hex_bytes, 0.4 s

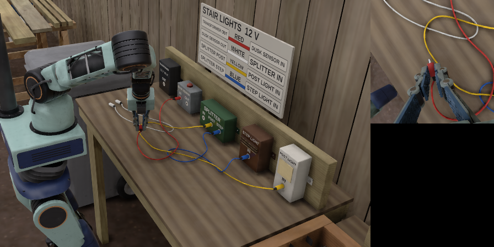R -142 862 1431, -5 94 35, 99 1 13, 12. Base. Camera 1778, 2 51 86, 100 -3 0

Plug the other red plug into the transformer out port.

CDA87F9AA6DB7EAB60FFF800800800
